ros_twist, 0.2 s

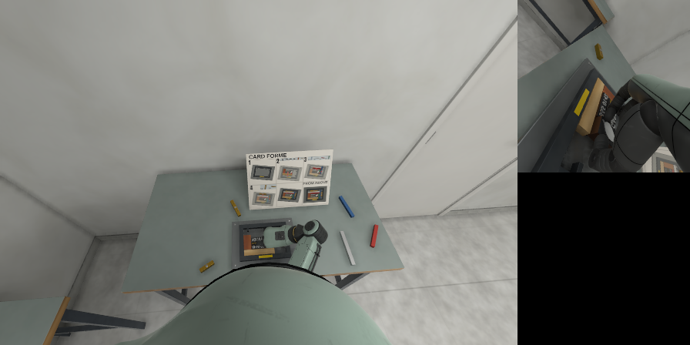R 452 22 34, 25 18 -95, -21 97 13, 16, tips 22 32 129, 23 79 131, 8 54 76, -13 52 68. Base. Head 10 50. Camera 107 13 939, 63 11 -77, 17 -99 0

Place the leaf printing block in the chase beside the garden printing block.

twist: {linear: {x: 0.000, y: 0.000, z: 0.000}, angular: {x: 0.00, y: 0.00, z: 0.00}}
gripper: {position: 0.001}
thumb: {thumb_x: 0.000, thumb_y: -0.022, thumb_z: 0.008}
index: {index_x: -0.005, index_y: 0.023, index_z: 0.009}
middle: {middle_x: 0.000, middle_y: 0.000, middle_z: 0.000}
ring: {ring_x: 0.000, ring_y: 0.000, ring_z: 0.000}
cmd_vel: {linear: {x: 0.000, y: 0.000}, angular: {z: 0.00}}
head: {pan: 0.00, tilt: 0.00}
